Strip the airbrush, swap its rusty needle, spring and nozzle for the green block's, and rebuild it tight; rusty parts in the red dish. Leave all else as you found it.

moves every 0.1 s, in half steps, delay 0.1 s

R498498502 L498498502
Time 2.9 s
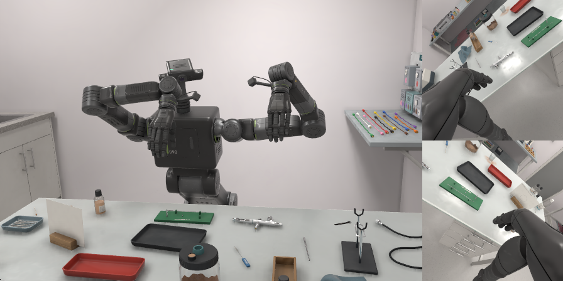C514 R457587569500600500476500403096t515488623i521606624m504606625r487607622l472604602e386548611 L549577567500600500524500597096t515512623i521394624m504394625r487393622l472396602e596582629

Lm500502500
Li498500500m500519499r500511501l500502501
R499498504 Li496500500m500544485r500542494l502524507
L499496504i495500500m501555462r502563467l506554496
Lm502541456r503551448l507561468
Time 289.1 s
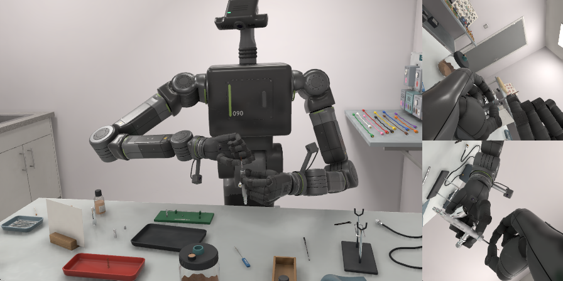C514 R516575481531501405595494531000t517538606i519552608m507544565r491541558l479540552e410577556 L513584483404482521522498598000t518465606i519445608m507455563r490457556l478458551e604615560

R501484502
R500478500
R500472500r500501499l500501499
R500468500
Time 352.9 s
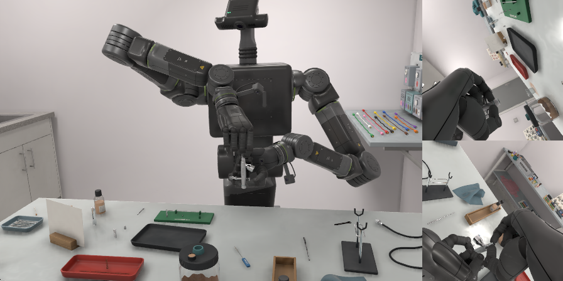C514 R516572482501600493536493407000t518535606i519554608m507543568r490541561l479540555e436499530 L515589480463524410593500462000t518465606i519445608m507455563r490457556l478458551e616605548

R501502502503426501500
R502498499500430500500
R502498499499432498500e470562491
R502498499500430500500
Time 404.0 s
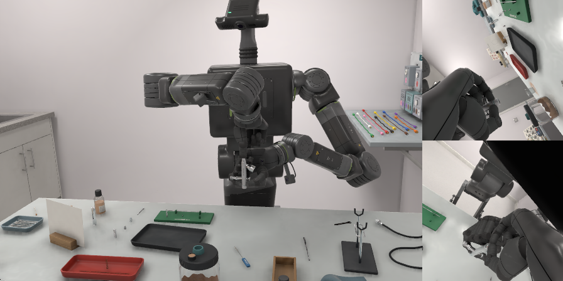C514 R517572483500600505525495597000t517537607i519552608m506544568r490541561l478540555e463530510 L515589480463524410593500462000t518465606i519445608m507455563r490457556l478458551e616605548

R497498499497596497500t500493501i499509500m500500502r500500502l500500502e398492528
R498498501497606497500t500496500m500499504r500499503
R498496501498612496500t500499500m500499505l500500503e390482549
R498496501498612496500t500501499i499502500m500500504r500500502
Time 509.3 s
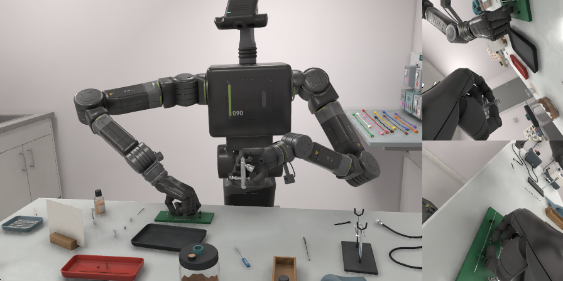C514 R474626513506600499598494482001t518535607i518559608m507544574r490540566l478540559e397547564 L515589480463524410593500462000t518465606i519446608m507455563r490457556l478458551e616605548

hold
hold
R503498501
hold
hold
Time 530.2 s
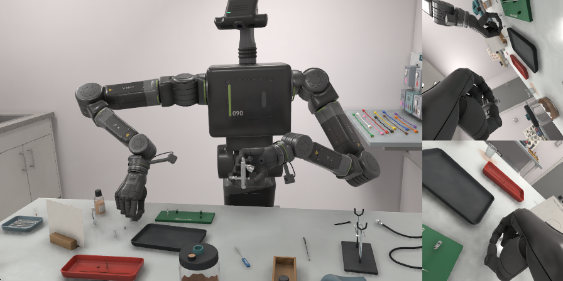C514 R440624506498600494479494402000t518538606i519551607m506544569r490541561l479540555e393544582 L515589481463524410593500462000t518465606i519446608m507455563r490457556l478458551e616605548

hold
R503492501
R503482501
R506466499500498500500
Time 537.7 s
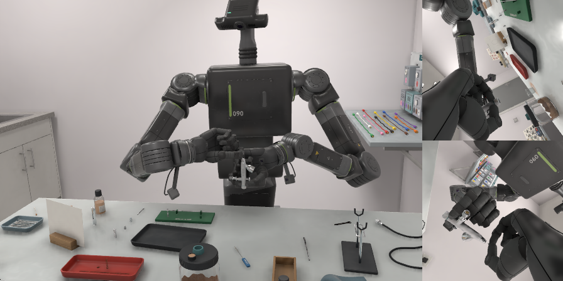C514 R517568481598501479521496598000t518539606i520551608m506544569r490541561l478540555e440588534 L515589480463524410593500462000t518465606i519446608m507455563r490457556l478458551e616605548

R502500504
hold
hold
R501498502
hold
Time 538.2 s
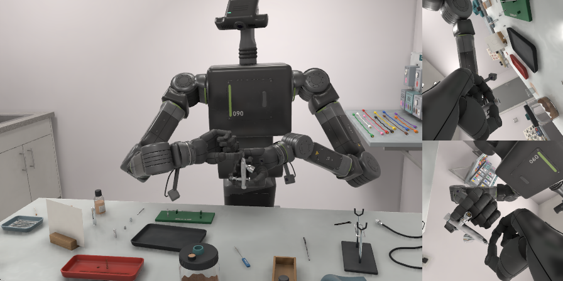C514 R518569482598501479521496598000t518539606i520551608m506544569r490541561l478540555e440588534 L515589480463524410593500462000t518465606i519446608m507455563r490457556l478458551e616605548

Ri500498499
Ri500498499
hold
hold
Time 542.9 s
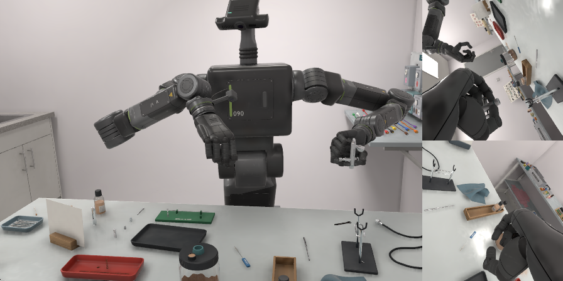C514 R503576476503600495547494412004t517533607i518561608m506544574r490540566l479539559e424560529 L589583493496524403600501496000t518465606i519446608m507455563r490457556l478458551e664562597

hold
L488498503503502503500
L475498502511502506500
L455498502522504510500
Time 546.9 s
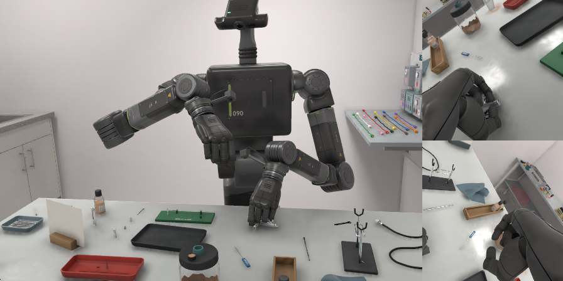C514 R503576475503600495547494412004t517533607i518561608m506544574r490540566l479539559e423560529 L524627500482598507537500593000t517465606i519446608m507455563r490456556l478458551e600615560

L503496503
hold
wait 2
L503500501
L501502502
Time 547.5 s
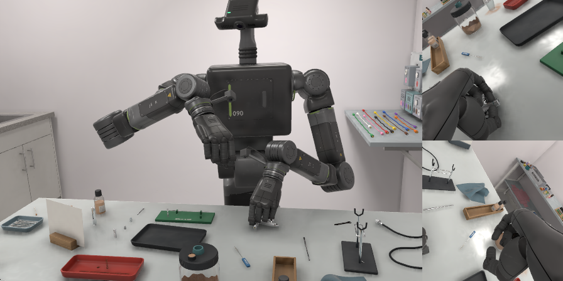C514 R503576475503600495547494412004t517533607i518561608m506544574r490540566l479539559e423560529 L524627500482598507537500593000t517465606i519446608m507455563r490456556l478458551e600615560

L501502502
L501502502
hold
hold
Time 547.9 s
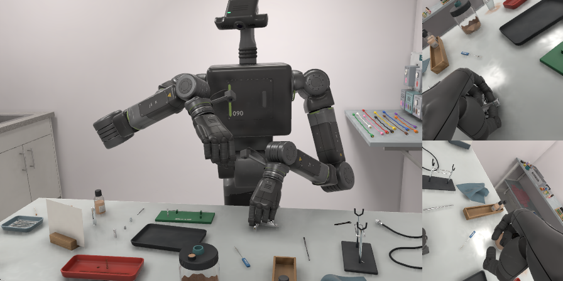C514 R503576475503600495547494412004t517533607i518561608m506544574r490540566l479539559e423560529 L524627500482598507537500593000t517465606i519446608m507455563r490456556l478458551e600615560

hold
L501498502t501489495i502512492
L501496502t501500500i500501500
Lt500501500i500499500
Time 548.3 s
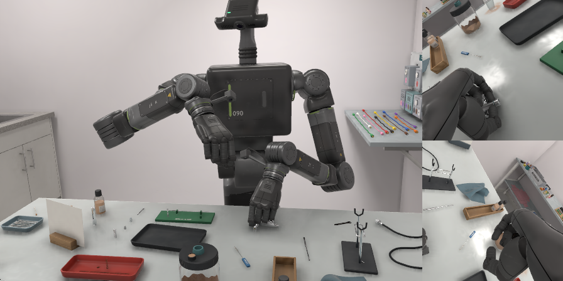C514 R503576475503600495547494412004t517533607i518561608m506544574r490540566l479539559e423560529 L524627500482598507537500593000t517466606i520446608m507455563r490456556l478458551e600615560

Lt500502500i499498500
L501498502t500502499i500498499
Lt500503499i500498499
Lt500508500i499490499m500501504r500502503l500502503
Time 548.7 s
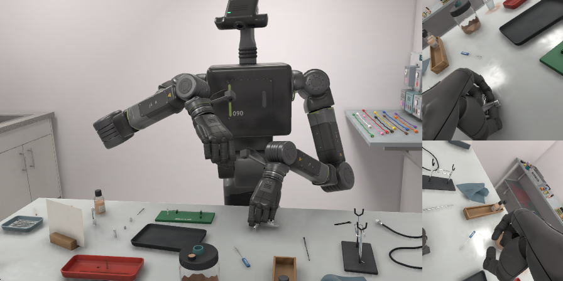C514 R503576475503600495547494412004t517533607i518561608m506544574r490540566l479539559e423560529 L524627500482598507537500593004t517468606i519443608m507455563r490456556l478458551e600615560

Lt500506501m500502507r500501503l500501503
L501492502t500502500m500502507r500502506l500501503
L501484502t500499500m500501507l501503504
L501470502r500500504l501502504
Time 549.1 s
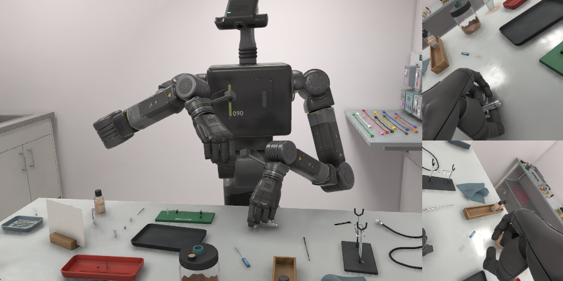C514 R503576475503600495547494412004t517533607i518561608m506544574r490540566l479539559e423560529 L524626500482598507537500593013t517474606i518433607m507457570r490458561l478459554e600615560

L501460502m500499503r500500502
L501454502r500500502l500500502
L501456502m500500501l500500502e501486467
L503464501r500501502e511484465
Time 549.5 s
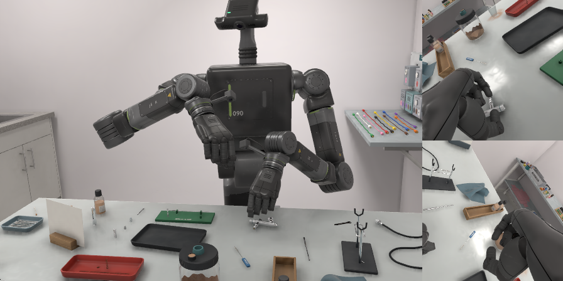C514 R503576475503600495547494412004t517533607i518561608m506544574r490540566l479539559e423560529 L524619500481598507537500593013t517473606i518433607m507456574r490459564l479461558e598614556

L503476501e513486470
Le507492486
hold
L501498502
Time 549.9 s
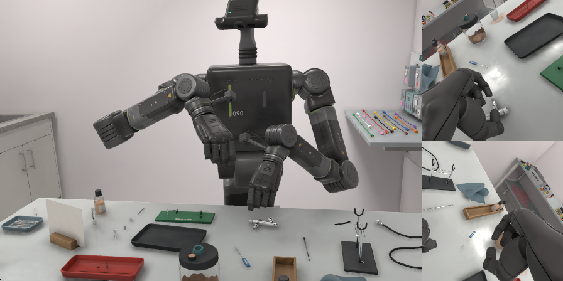C514 R503576475503600495547494412004t517533607i518561608m506544574r490540566l479539559e423560529 L524615500482598507537500593013t517473606i518433607m507457574r490460566l479461559e600612551

hold
hold
L517498499t501495500i500504500
L535496495501500502500
L561492490500498504500t500496500i500504500
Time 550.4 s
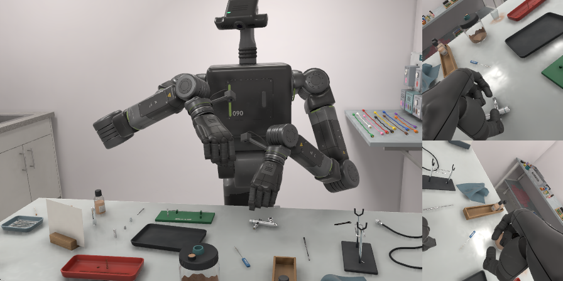C514 R503576475503600495547494412004t517533607i518561608m506544574r490540566l479539559e423560529 L526615500482598507537500593010t517471606i518435607m507457574r490460566l479461559e601611551

L586490486500498504500t500498500i500504500
L604488482500498504500
L612488481502498504500i500500501
L614488480500498504500t500498499i500503499m500500499r500500499
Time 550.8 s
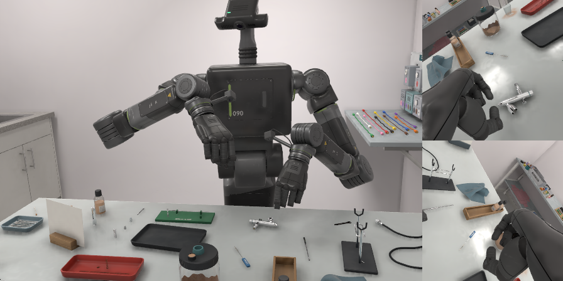C514 R503576475503600495547494412004t517533607i518561608m506544574r490540566l479539559e423560529 L544613496478597507536501593005t518468606i518439607m507457574r490460566l479461559e614609555

L614488480500498504500t499500500i500501500m499500500r499500500
L616490479500498504500t500499499i500503499
L612490476501498506500t500500501i500499501r500500501
L610494471501496506500
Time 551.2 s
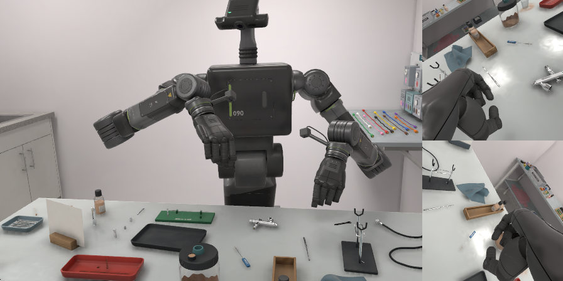C514 R503576475503600495547494412004t517533607i518561608m506544574r490540566l479539559e423560529 L568611492475597507535502594003t517467606i518441607m506457574r490460566l479461559e631603563

L605496466501496508500
L603500461502496510500e531478521
L597502457500494511500
L586506453500494511500
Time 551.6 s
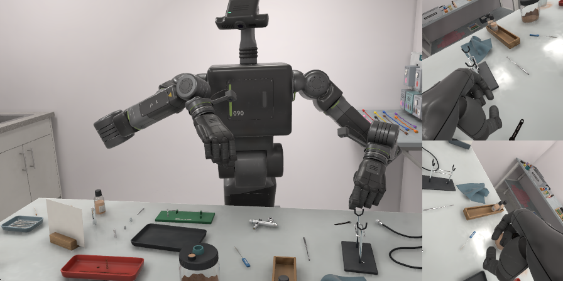C514 R503576475503600495547494412004t517533607i518561608m506544574r490540566l479539559e423560529 L589610484468594507532503595003t517466607i518439608m506457574r490460566l479461559e642596569

L570506447500496511500
L541508434501496508500
L514512424500496504500
L490514415499498503500
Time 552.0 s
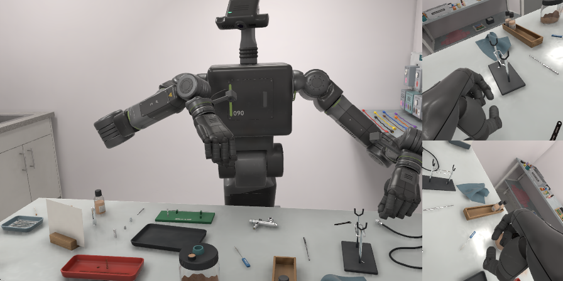C514 R503576475503600495547494412004t517533607i518561608m506544574r490540566l479539559e423560529 L602612472461592507528505596003t517466607i518439608m506457574r490460566l479461559e642594565

L481516412499498503500
L474516413499498503500
L473516420501498502500
L472514436501498502500
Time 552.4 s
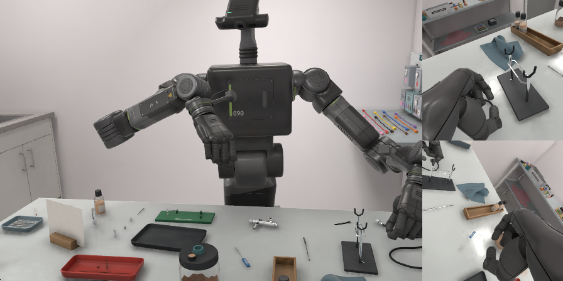C514 R503576475503600495547494412004t517533607i518561608m506544574r490540566l479539559e423560529 L598616453458591507527505596003t517466607i518439608m506457574r490460566l479461559e634594550

L470514452
L467514471
L467512484497498499500
L466510489
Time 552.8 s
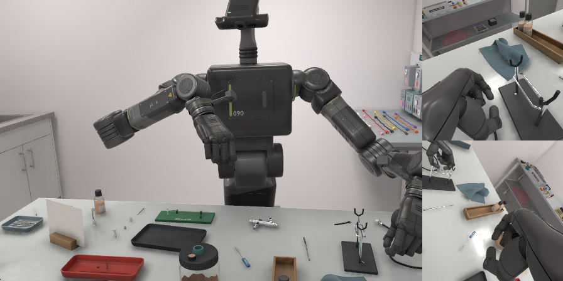C514 R503576475503600495547494412004t517533607i518561608m506544574r490540566l479539559e423560529 L592620444458590507527505596003t517466607i518439608m506457574r490460566l479461559e626593540

L472510491
L477506493
L488504497
hold
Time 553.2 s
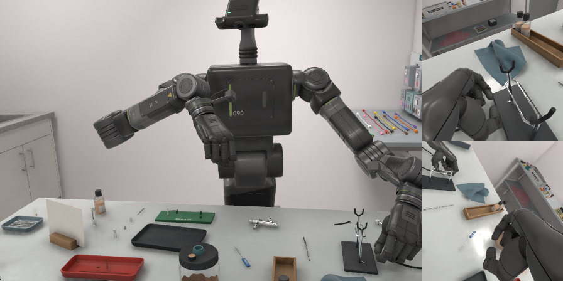C514 R503576475503600495547494412004t517533607i518561608m506544574r490540566l479539559e423560529 L587622442458590506526506596003t517466607i518439608m506457574r490460566l479461559e623594538

hold
hold
L498496501
hold
L496498502
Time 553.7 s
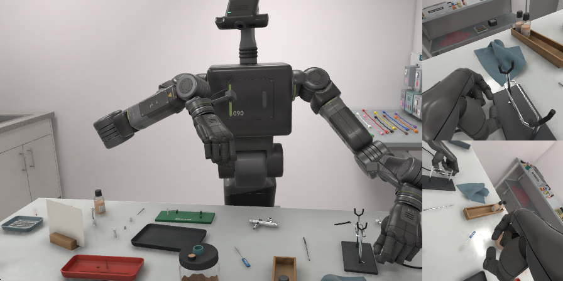C514 R503576475503600495547494412004t517533607i518561608m506544574r490540566l479539559e423560529 L586622442458590506526506596003t517466607i518439608m506457574r490460566l479461559e622594538

L495500504
L491504504
L485506505
L481508506
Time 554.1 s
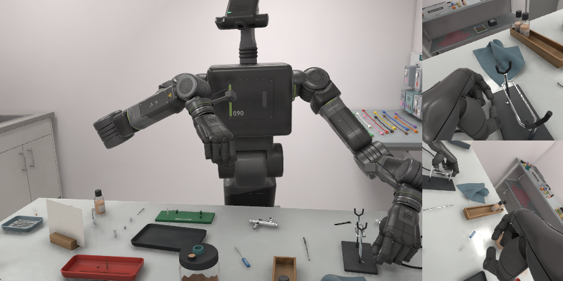C514 R503576475503600495547494412004t517533607i518561608m506544574r490540566l479539559e423560529 L585623442458590506526506596003t517466607i518439608m506457574r490460566l479461559e622594538

L481506506
L483506505
L485504505
L489502505
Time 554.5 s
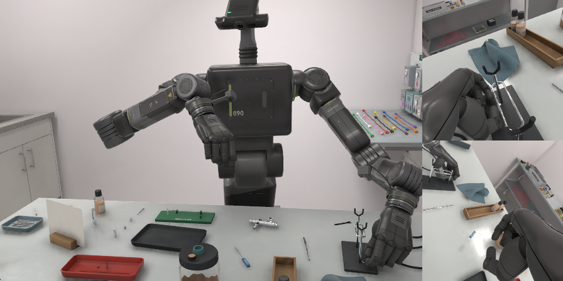C514 R503576475503600495547494412004t517533607i518561608m506544574r490540566l479539559e423560529 L581625443458591506526506596003t517466607i518439608m506457574r490460566l479461559e620596538

hold
L496498502
hold
hold
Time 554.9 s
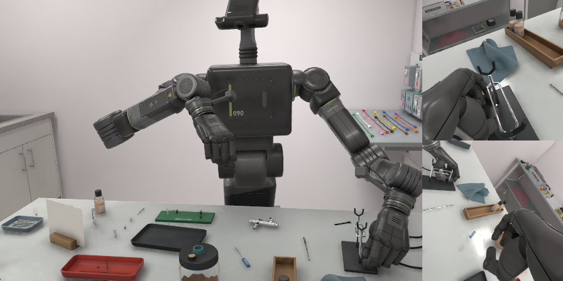C514 R503576475503600495547494412004t517533607i518561608m506544574r490540566l479539559e423560529 L580625443458590506526506596003t517466607i518439608m506457574r490460566l479461559e620596539

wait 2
L499498503498500496500
L499498503499500492500
L499498503498500490500
L499496503497498488500
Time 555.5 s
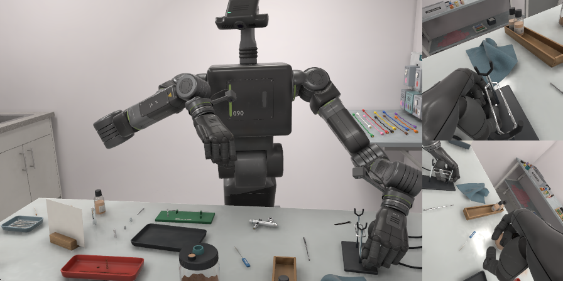C514 R503576475503600495547494412004t517533607i518561608m506544574r490540566l479539559e423560529 L580625443461592506526505596003t517466607i518439608m506457574r490460566l479461559e620596539

L499496503497498488500
L499498503497498488500
L498498501496500491500
L498498501497500493500
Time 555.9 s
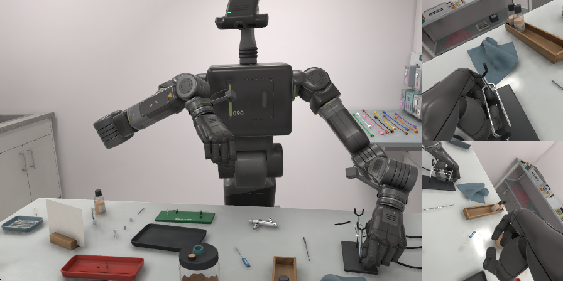C514 R503576475503600495547494412004t517533607i518561608m506544574r490540566l479539559e423560529 L580625443469595503526505597003t517466607i518439608m506457574r490460566l479461559e620596539

L499498503498500495500
hold
hold
hold
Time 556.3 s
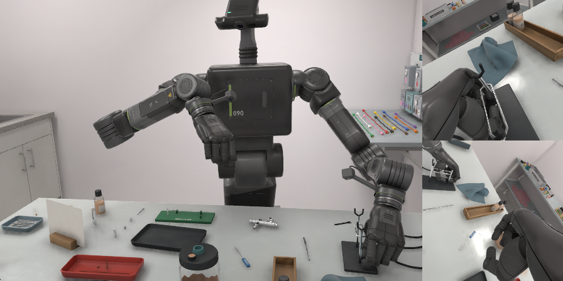C514 R503576475503600495547494412004t517533607i518561608m506544574r490540566l479539559e423560529 L580625443471596502526506596003t517466607i518439608m506457574r490460566l479461559e620596539

hold
L501500502
L498500501
L498500501
hold
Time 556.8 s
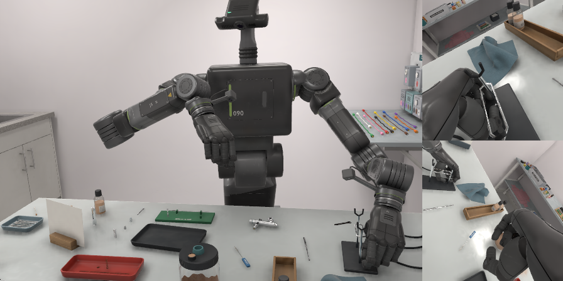C514 R503576475503600495547494412004t517533607i518561608m506544574r490540566l479539559e423560529 L580626443471596502526506596003t517466607i518439608m506457574r490460566l479461559e620596539

L499498503
L499498503
hold
hold
Lt500501499
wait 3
L497498503t500496501i500505500
hold
Li500506500
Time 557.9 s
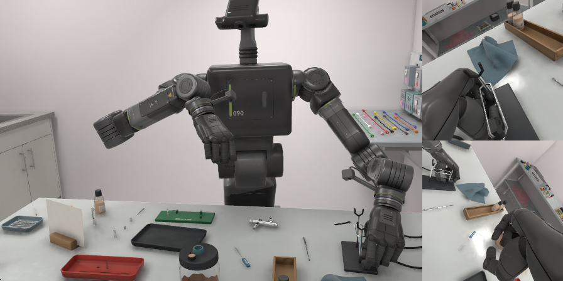C514 R503576475503600495547494412004t517533607i518561608m506544574r490540566l479539559e423560529 L580626443471596502526506596001t517466606i518441608m506457574r490460566l479461559e620596539

Lt500498500i501506499
Lt500498500i501506499
L500498500t500498500
Lt500498500
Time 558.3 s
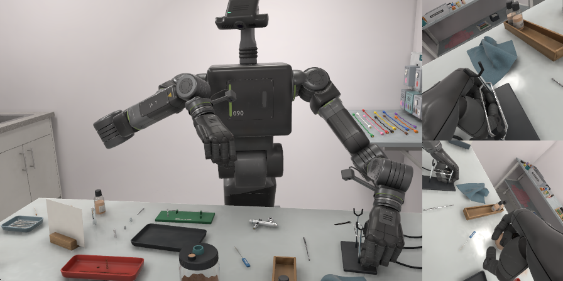C514 R503576475503600495547494412004t517533607i518561608m506544574r490540566l479539559e423560529 L580626443471596502526506596000t517462607i519448608m506457574r490460566l479461559e620596539

Lt500496500i500501500
Lt500495500
Lt500499499i500502499
Lm500499499r500500498l500500499
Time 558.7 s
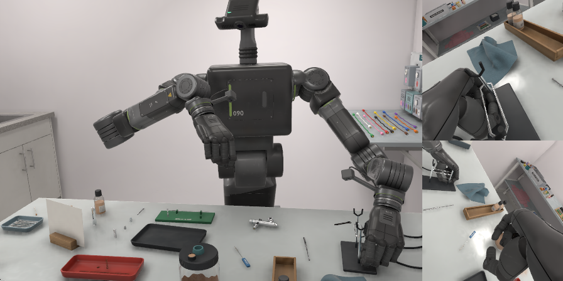C514 R503576475503600495547494412004t517533607i518561608m506544574r490540566l479539559e423560529 L580626443471596502526506596000t517460607i519448609m506457574r490460566l479461559e620596539

Lt500499498i500504498m501499498r500500497l500499498
Li500503499m500500498
Lm500500498
Lr500500499l501500499
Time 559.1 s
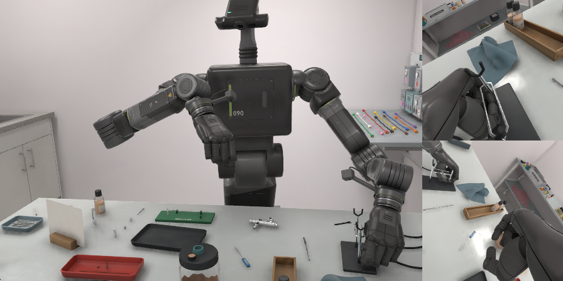C514 R503576475503600495547494412004t517533607i518561608m506544574r490540566l479539559e423560529 L580626443471596502526506596000t517461606i519449608m506457572r490460564l478460557e620596539

Li501503498
hold
hold
hold
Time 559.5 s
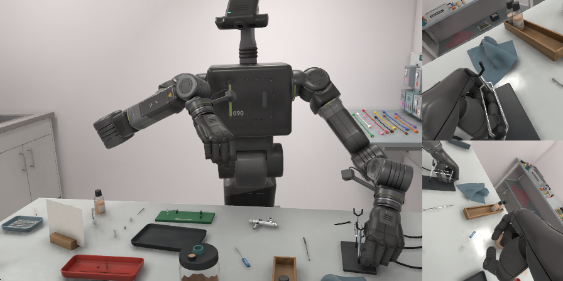C514 R503576475503600495547494412004t517533607i518561608m506544574r490540566l479539559e423560529 L580626443471596502526506596000t517461607i520449608m506456571r490460563l479460557e620596539

L503496501
L505496502
L507496501
L509496500
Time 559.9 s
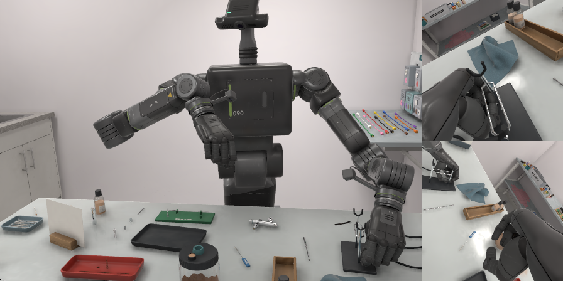C514 R503576475503600495547494412004t517533607i518561608m506544574r490540566l479539559e423560529 L581626443471596502526506596000t517461607i520449608m506456571r490460563l479460557e620596539

L513496499
L514496498
L513498499
L511498500
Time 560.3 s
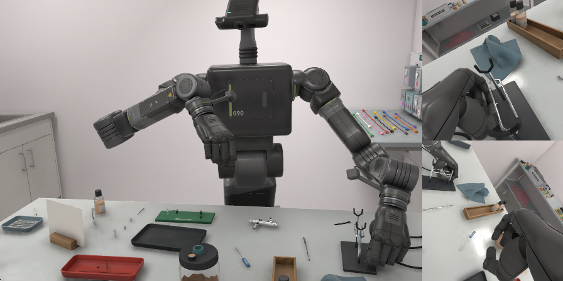C514 R503576475503600495547494412004t517533607i518561608m506544574r490540566l479539559e423560529 L583625442471596502526506596000t517461607i520449608m506456571r490460563l479460557e621596539

L506498499
L504498500
L501498502
hold
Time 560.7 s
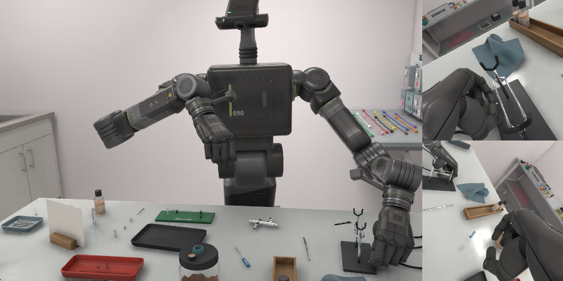C514 R503576475503600495547494412004t517533607i518561608m506544574r490540566l479539559e423560529 L585625442471596502526506596000t517461607i520449608m506456571r490460563l479460557e622595539

hold
Lt501499499i500499499m500500502r500500501l500500501
Lt501500500i499498500r500500502l500500502
Lt500506500i499493500m500500502
Lt500506501i499492500m500500502r500500502
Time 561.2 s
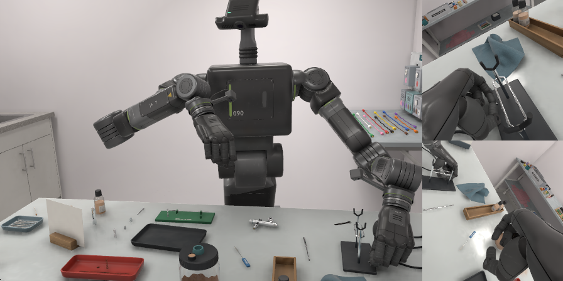C514 R503576475503600495547494412004t517533607i518561608m506544574r490540566l479539559e423560529 L585625442471596502526506596000t518461606i519448608m506456572r490460564l479460557e622595539

Lt500504500i499494500l500500501
hold
hold
hold
hold
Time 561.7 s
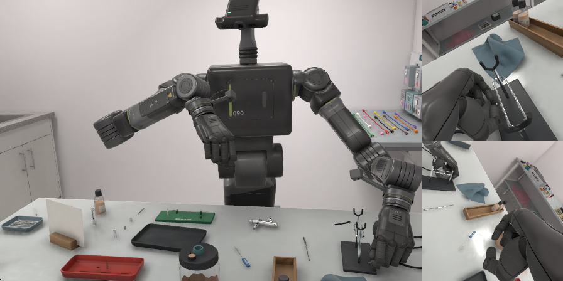C514 R503576475503600495547494412004t517533607i518561608m506544574r490540566l479539559e423560529 L585625442471596502526506596002t518466606i518441608m506456574r490460566l479460559e622595539

hold
L499498503499500498500
hold
L499498503500498496500
L499498503499498492500
L498496501498498490500
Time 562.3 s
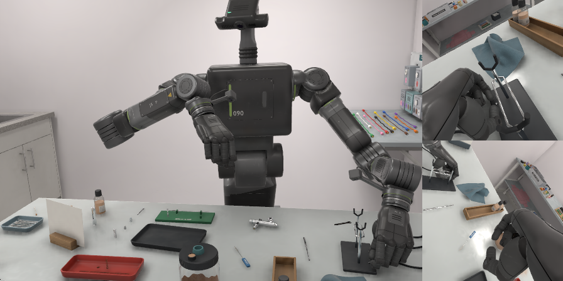C514 R503576475503600495547494412004t517533607i518561608m506544574r490540566l479539559e423560529 L585626442473596502525506597002t518466606i518441608m506456574r490460566l479460559e622595539

L499496503498498490500
L497494503496498491500
L497496503495498489500
L499498503497498488500
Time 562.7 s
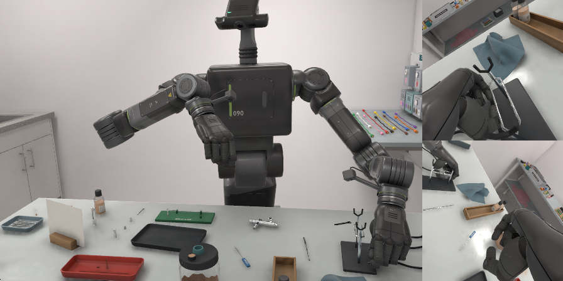C514 R503576475503600495547494412004t517533607i518561608m506544574r490540566l479539559e423560529 L585625442480598499524506597002t518466606i518441608m506456574r490460566l479460559e622595539

L498496501498496490500
L498496501499498492500
L496496502498498495500
L499498503498500496500
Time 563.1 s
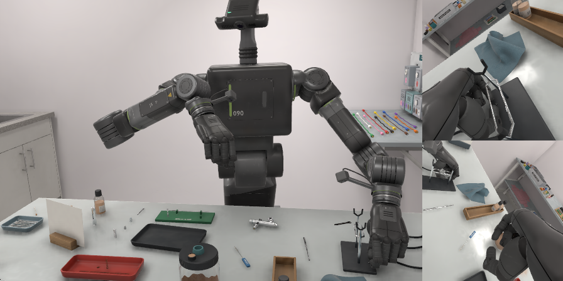C514 R503576475503600495547494412004t517533607i518561608m506544574r490540566l479539559e423560529 L585625442487599497523506597002t518466606i518441608m506456574r490460566l479460559e621595539

hold
L501498502
hold
hold
L497498503500498500500
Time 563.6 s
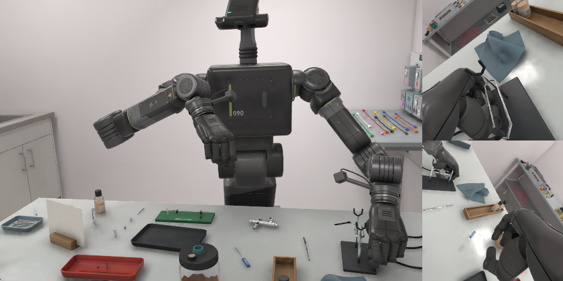C514 R503576475503600495547494412004t517533607i518561608m506544574r490540566l479539559e423560529 L585625442488599497523506597002t518466606i518441608m506456574r490460566l479460559e621595539

L495498504501498502500
L495498504501498502500
L497498503499498503500
L497500503
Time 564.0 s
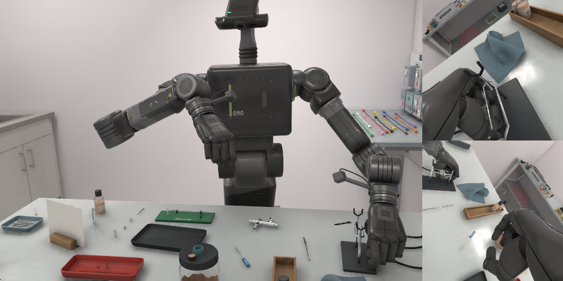C514 R503576475503600495547494412004t517533607i518561608m506544574r490540566l479539559e423560529 L584625442488599497522506597002t518466606i518441608m506456574r490460566l479460559e621596539

L499502503
hold
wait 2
Lt500495500i501505500
hold
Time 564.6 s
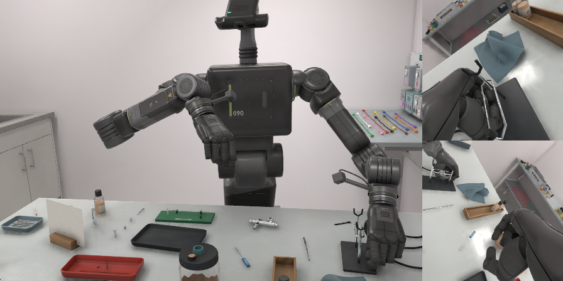C514 R503576475503600495547494412004t517533607i518561608m506544574r490540566l479539559e423560529 L584626442487599496521506597002t518466606i518441608m506456574r490460566l479460559e621596540

Li501505500
Li500505500
hold
Lt500497500
